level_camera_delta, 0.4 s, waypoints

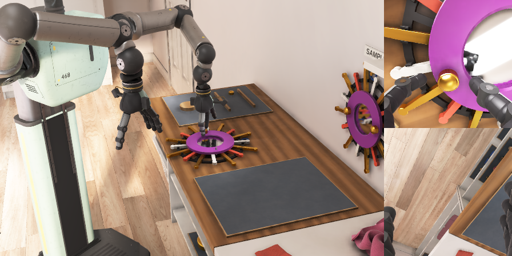R -194 671 1358, 0 100 0, 63 0 77, 126, tips 0 -75 145, 23 74 147, 0 74 147, -23 74 147. L 14 892 1845, 1 100 -1, -22 -1 -97, 51, tips 0 35 144, 23 -100 131, 0 -34 146, -23 -102 129. Base. Camera 939, -2 43 90, 100 4 0

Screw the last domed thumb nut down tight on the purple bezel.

R500500500500500500500 L500479504501498500501t500501500i500498498m500499500r500500500 B500500500
